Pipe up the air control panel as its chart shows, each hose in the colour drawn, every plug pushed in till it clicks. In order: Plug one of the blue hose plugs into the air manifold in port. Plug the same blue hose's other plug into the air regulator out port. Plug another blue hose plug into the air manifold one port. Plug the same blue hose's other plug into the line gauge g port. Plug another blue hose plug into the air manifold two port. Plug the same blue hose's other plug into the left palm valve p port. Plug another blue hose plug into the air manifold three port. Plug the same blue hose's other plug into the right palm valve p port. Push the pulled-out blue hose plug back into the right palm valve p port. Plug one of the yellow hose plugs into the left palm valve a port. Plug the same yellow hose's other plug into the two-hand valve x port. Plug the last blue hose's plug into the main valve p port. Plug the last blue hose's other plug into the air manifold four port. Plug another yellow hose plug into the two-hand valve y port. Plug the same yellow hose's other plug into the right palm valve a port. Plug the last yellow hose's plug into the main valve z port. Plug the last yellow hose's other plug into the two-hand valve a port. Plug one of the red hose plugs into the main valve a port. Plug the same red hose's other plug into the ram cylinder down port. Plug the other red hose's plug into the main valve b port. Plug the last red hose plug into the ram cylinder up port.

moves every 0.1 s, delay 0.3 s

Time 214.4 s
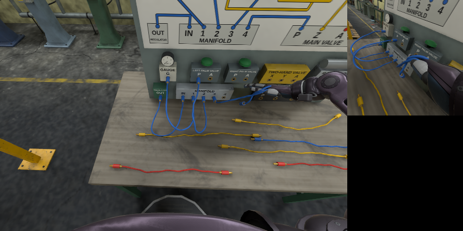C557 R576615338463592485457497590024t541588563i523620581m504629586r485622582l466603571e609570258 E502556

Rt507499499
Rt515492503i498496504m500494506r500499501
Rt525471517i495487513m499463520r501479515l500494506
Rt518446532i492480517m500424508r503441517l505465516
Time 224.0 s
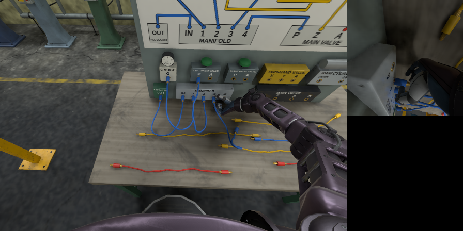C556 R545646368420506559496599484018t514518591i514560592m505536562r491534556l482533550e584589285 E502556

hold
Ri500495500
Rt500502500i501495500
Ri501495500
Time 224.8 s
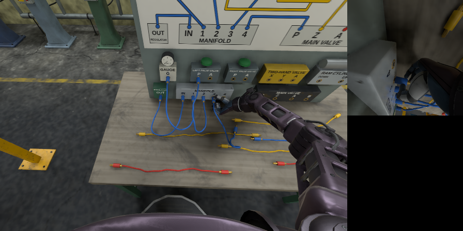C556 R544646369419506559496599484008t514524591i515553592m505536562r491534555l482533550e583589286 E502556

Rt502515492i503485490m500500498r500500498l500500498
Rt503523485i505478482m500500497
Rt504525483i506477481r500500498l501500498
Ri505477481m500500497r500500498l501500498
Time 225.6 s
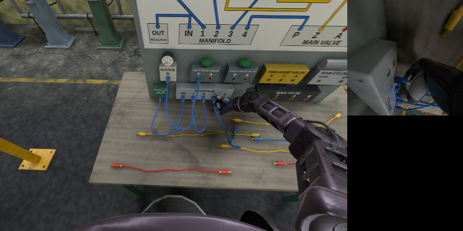C556 R544646369420506559496599485004t514526591i515549592m505536559r491534553l483533548e583589286 E502556

R499500512497500500500t504526482i506475480m500500498r500500498l500501498
R498500514496501500500
R498500514496501500500m500500498r500501498
R498500512496500500500
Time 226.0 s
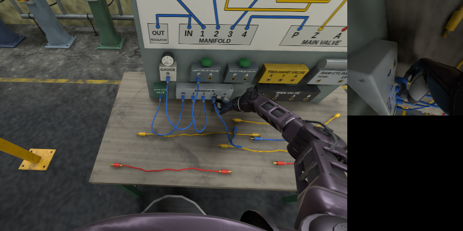C556 R544646370419505559496599485003t513527591i515549592m505536556r492534551l482533545e582589287 E502556

hold
R498500511t508524484m500501499r500501499l500501499
hold
hold
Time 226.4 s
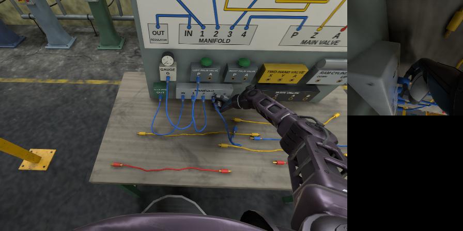C556 R545646373419508559496598481003t509528590i515550593m505536554r492535549l482534544e578589292 E502556

R498500510500501500500
hold
R498500506502501500500
R497501499505501500500
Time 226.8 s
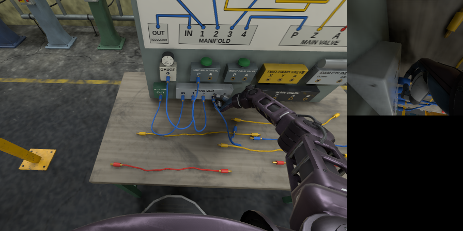C556 R545646373419509558496598480003t508528589i515550593m505537553r492536548l481535543e578589292 E502556

R497501495506501500500e516499488
R497500494e512497492
Re505499497
hold
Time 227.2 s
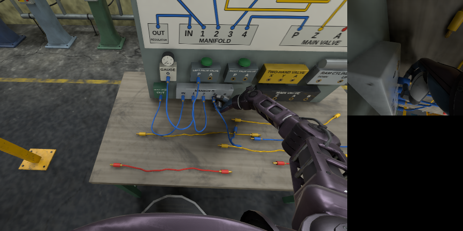C556 R545646371420506560496599484003t510528590i515549593m505537553r492535547l481535543e580589289 E502556

Rt507525483r500501499
hold
hold
hold
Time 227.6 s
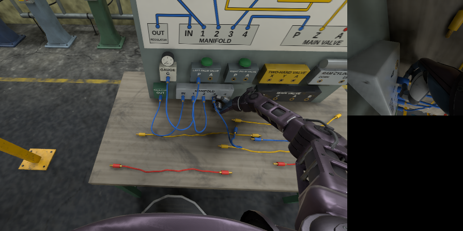C557 R544646370420505560496599486003t511527590i516549592m505537553r492535547l482535543e583588286 E502556

hold
Rt506523486i505477483r500500501
Rt505513493i502489492m500499504l501498502
Rt503498500i499505498m500500505r500498504l500499504
Rt502492500i498512499m500498507r500498507l500499504
Rt502490500i498513499m500500505l500499504
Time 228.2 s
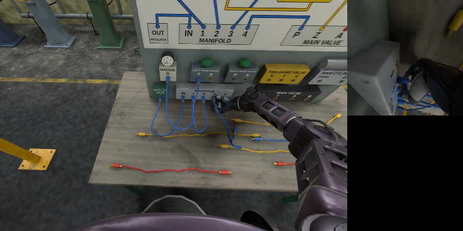C557 R544646370420505560496599486003t511527591i516549593m505537553r492536547l482535543e583588286 E502556

Rt501492500i498508500m500500504r500499505l499499503
Rt500498500i499502500l499499503
R498500498r499500503l499500504
R505500495i500499500r499501503
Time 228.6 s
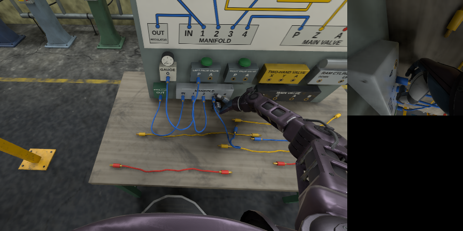C556 R544646370420505560496599486017t514519591i514560591m505536561r492534553l483533548e583588286 E502556

R517499488
R528496482501499500500
R533490480502498499500r500500499
R530485481504496498500l500500499
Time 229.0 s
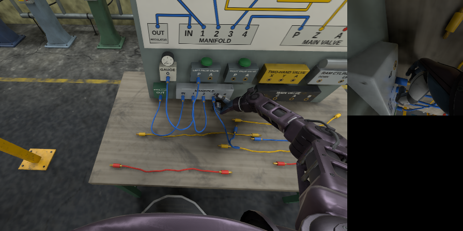C556 R546646369420505560496599486018t514518591i514561591m505536562r491534557l482533552e583588286 E502556

R524482482507493497500
R517479483511490496500
R512479483513488496500l501500499
R507480483513487496500
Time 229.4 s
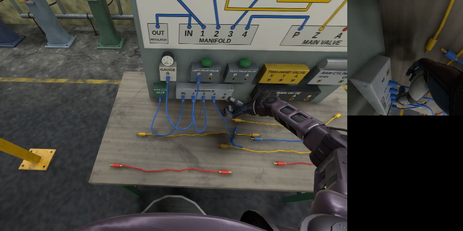C556 R558642361418504557498599489018t514518591i514561591m505536562r491534556l481533552e591586279 E502556

R503481484514487495500
R500481484514486495500
R498482484515486495500
R495483483515486495500
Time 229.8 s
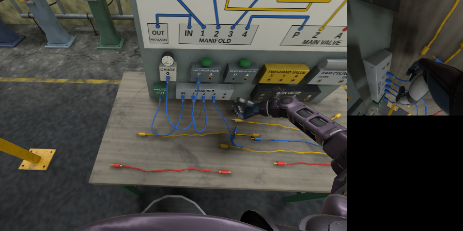C556 R562634355410501543504600507018t514518591i514561591m505536562r491534556l482533551e598583272 E502556

R492485483514486495500
R492485483514486495500
R491486483514486495500
R491485483515486495500e507491491
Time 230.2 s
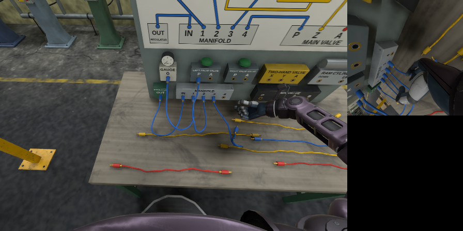C556 R561627348403501525508596528018t514518591i514561591m505536562r491534556l482533551e602580266 E502556

R491485483515486495500
R490486483515486495500
R489488484514486495500
R488490484514486495500
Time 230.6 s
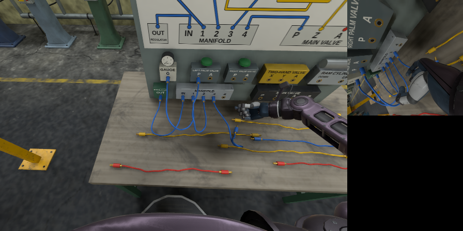C556 R558621340400505507508587548018t514518591i514561591m505536562r491534556l482533551e605577262 E502556

R487490484514486495500
R486491483515485494500
R485493483515486494500
R483495484514486495500
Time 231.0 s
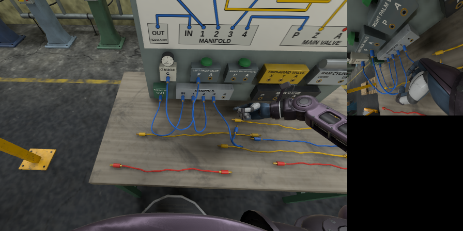C556 R554617333401512490503576565018t514518591i514561591m505536562r491534556l482533551e607575259 E502556

R482495484514486495500
R482495484514486495500
R482496485514486495500
R481496486514486495500
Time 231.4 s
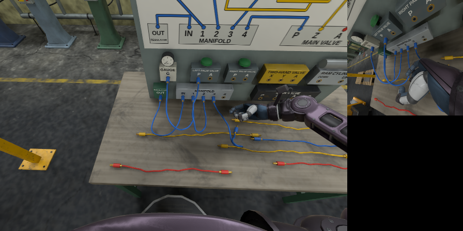C556 R548615326406524474494561579018t514518591i514561591m505536562r491534556l482533551e608573256 E502556

R480496488515486495500
R479496490515486495500
R478497491514486495500
R478497493514486495500
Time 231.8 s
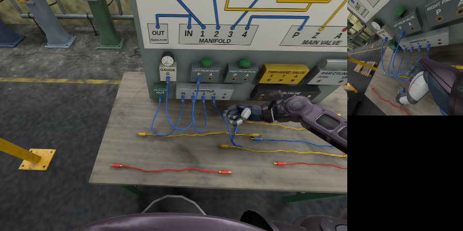C556 R541614320415537463482545587018t514518591i514561591m505536562r491534556l482533551e609573256 E502556

R476497495514486495500
R476497497514486495500
R475498498514486495500e493504516
R475498499515486494500e493504516
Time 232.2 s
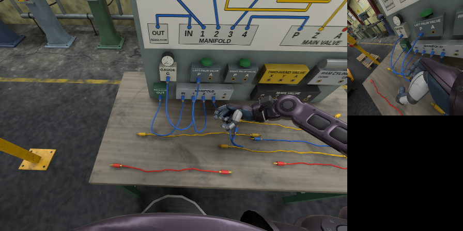C556 R534613317426551456467529590018t514518591i514561591m505536562r491534556l482533551e608574258 E502556

R474498500515487494500
R475498499514487495500
R475497499514486495500
R475497499515486495500
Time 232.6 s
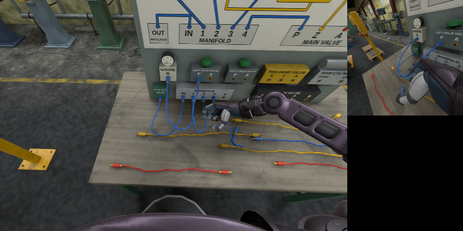C556 R524613316439565455451514586018t514518591i514561591m505536562r491534556l482533551e605576264 E502556

R474498499515486495500
R480498499511490496500
R489499499506495498500
hold
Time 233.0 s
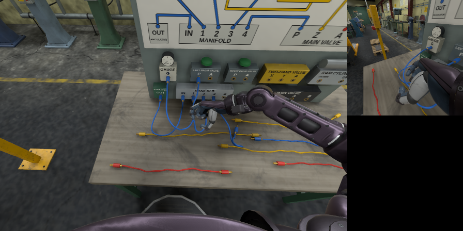C556 R515612316452578459436502577018t514518591i514561591m505536562r491534556l482533551e601579271 E502556

R499500499500500500500
hold
hold
B501494506
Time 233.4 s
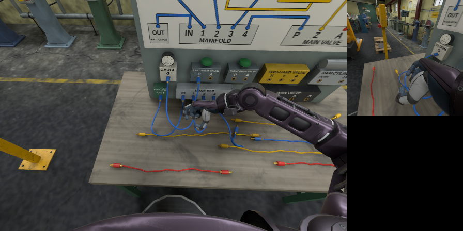C556 R512612316457582462431498572018t514518591i514561591m505536562r491534556l482533551e598580274 E502556

B502483516
B503471527
B504461536
B506452545
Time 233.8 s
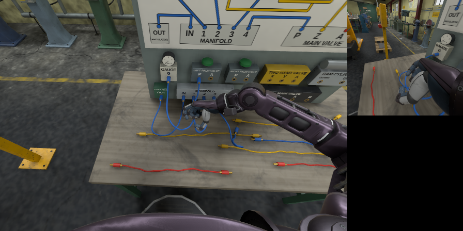C556 R512612316458582462431498572018t514518591i514561591m505536562r491534556l482533551e599581274 E502556

B507447550
B507445552
B507444552
B507449548
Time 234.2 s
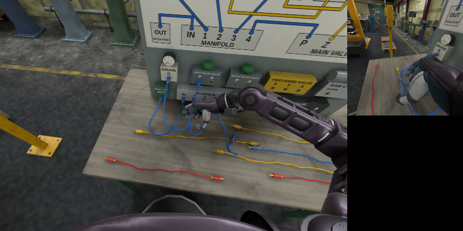C556 R512612316457582462431498572018t514518591i514561591m505536562r491534556l482533551e596580272 E502556

B506454543
B505463535
B503474524
B501486513
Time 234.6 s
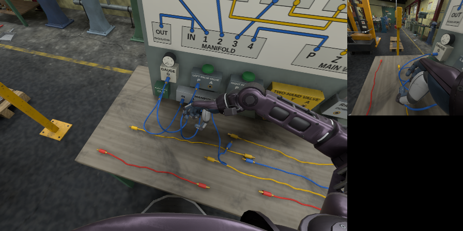C556 R511612316457582461431498572018t514518591i514561591m505536562r491534556l482533551e596581273 E502556

hold
hold
hold
hold
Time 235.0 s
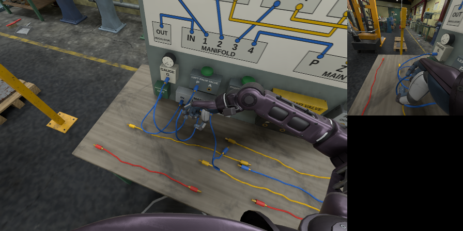C556 R511612316457582461431498572018t514518591i514561591m505536562r491534556l482533551e596581274 E502556

hold
R522506498503500497500
R542512495506501494500
R555517494507501493500
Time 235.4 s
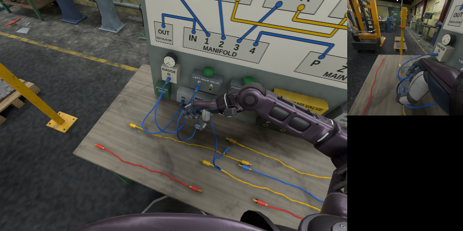C556 R512612316457582461431498572018t514518591i514561591m505536562r491534556l482533551e598580274 E502556

R555520496507501493500
R551525500506501494500
R547531503505501494500
R544536506505501494500
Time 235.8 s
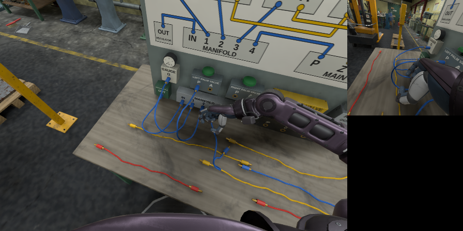C556 R528617315463587468432497573018t514518591i514561591m505536562r491534556l482533551e604577265 E502556

R542537507505501495500
R538540506504500495500
R531541504503500496500
R520543502
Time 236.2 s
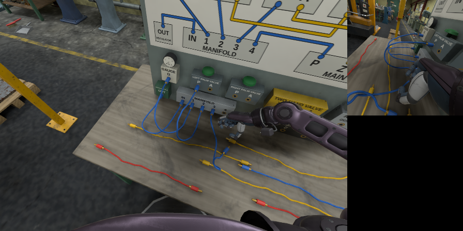C556 R548630317469592475432497574018t514518591i514561591m505536562r491534556l482533551e608574256 E502556

R511541499
R504527498
hold
hold
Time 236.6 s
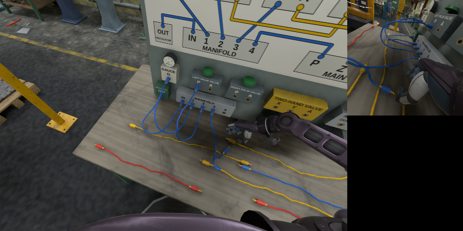C556 R559647318472594478432497574018t514518591i514561591m505536562r491534556l482533551e607579255 E502556

hold
hold
hold
R499499501
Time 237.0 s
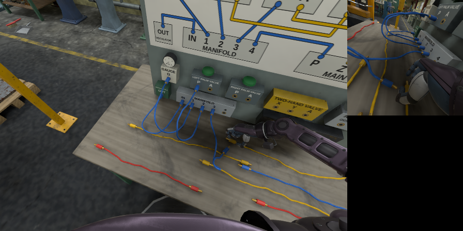C556 R560652318473594478432497574018t514518591i514561591m505536562r491534556l482533551e605582255 E502556

hold
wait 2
R492509493500502500500e500500499
R485518487500503500500
R483522485500504500500
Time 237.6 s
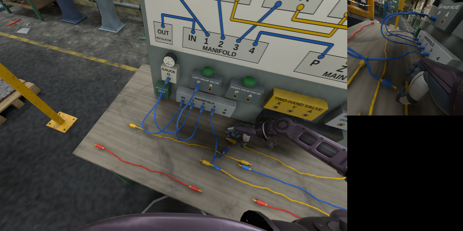C556 R560652318473594479432497574018t514518591i514561591m505536562r491534556l482533551e605582255 E502556

R486520488
R491518492
R494515495
R497509498
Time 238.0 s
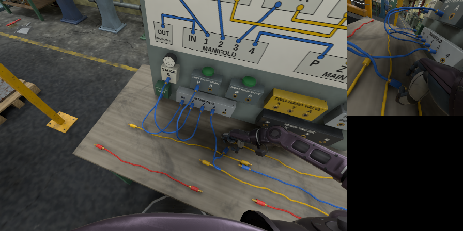C556 R555658314472594480435497576018t514518591i514561591m505536562r491534556l482533551e605584254 E502556

hold
R499502499
Rt501505500i501495501
hold
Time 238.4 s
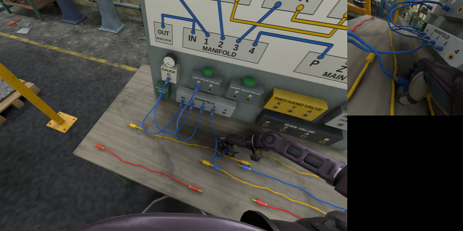C556 R553663313472594480436497577018t514518591i514561591m505536562r491534556l482533550e604587254 E502556

Ri501495500
Rt499497500i500495500
Rt499497500i500495500
Ri500495500
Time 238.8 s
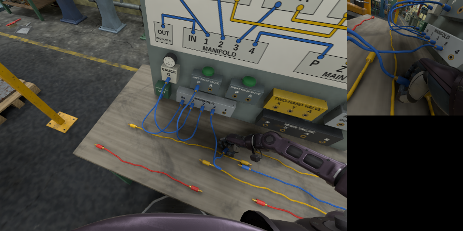C556 R553663312472594481436497576012t514522591i515556592m505536562r491534556l482533550e604587254 E502556

Ri501495500
Ri501495500
Ri500495500
Ri500495500
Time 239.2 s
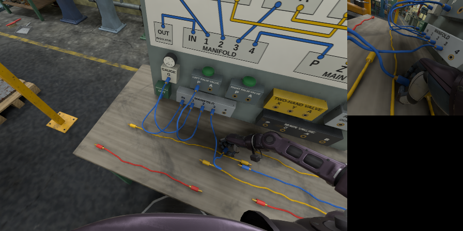C556 R553663312472594481436497576011t514519591i515551592m505536562r491534556l482533550e604587254 E502556

Rt501505498i501496497r500500499
Rt502515494i503488491m500500498r500500498l500500498
Rt503523489i505482484m500500497r500500497
Rt503523488i505479482l500500498
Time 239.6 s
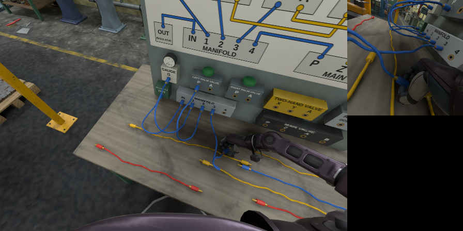C556 R553663312472594481436497576009t514519591i516545593m505536562r491534556l482533550e604587254 E502556

R499501500499501500500t503524487i506477481m500500497r500500498l500500498
Rr500500498l501500498
Rm500500497r500500498
Rr500500498l500500498
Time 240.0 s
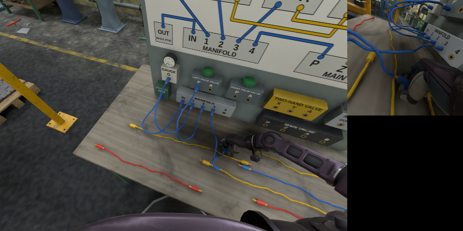C556 R553663312472594481436497576004t515525590i516546591m505536559r491534553l482533548e604587254 E502556

hold
Rm500500498r500500498l500500498
R499498500500499500500
R499484499500498500500
R498467498500495500500t502520487i505478482m500501498r500501498l500501499
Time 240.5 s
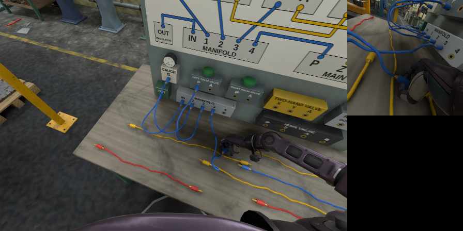C556 R553663312472594480436497577004t515525591i515546592m505537556r492533550l482533545e604587254 E502556

R496458492500490500500t502517490i505480486
R492459486500486500500t502519488i505478483
R490467481500482500500t502521486i506476480r500501499l500501499
R488475479499480500500t502522485i506475478
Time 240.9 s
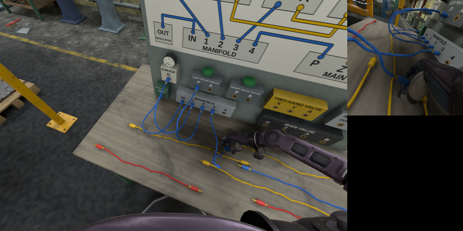C556 R553655312473594479433497574004t514525591i516546592m505537554r492534548l482534544e605583253 E502556

R487483477499480501500r500501500
R487489476499480501500i506476478r500501500
R487495476500480500500i506476479
R486499476500479500500
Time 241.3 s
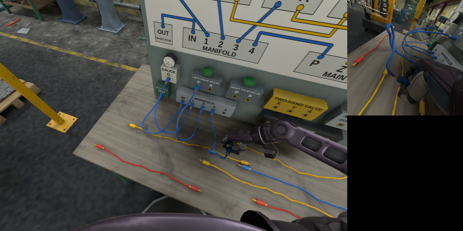C556 R549643304479594473417498555004t514526591i515547593m505538553r492535547l482535543e608577252 E502556

R486503476500479500500
R485505476500479500500
R486509477500480500500e494509509
R487513478500480500500
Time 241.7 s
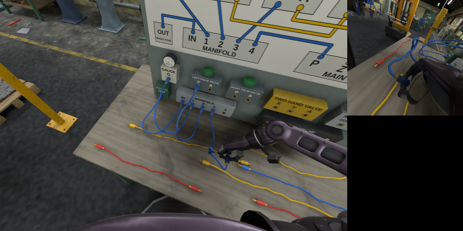C556 R545641294487594468405497530004t514526591i515547593m505538553r492536547l482535543e608577253 E502556

R488517479499480500500t503521486i506476480r499501499
R489521481499480500500t504525483i507474477
R491527484500481500500
R492532488501484500500
